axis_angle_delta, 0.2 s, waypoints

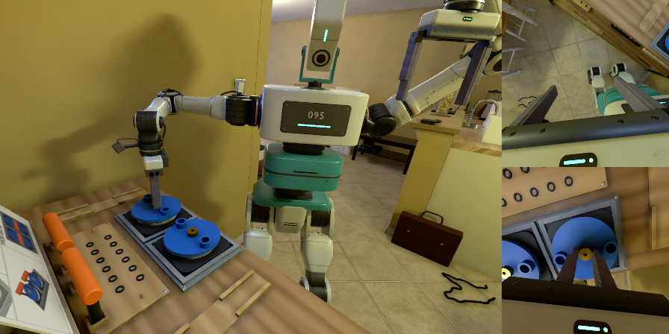R 215 -478 868, 0 1 -100, -89 -45 0, 30. L 294 220 1249, 0 0 -100, 0 -100 0, 128. Base. Camera 866 -182 1272, -93 0 -37, -3 100 7

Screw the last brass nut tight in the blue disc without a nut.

right position: 0.0 0.0 0.1; rotation: 0.00 0.00 -1.00 30.0; gripper: 1.7
left position: 0.0 0.0 0.0
base: -0.1 0.0 0.0
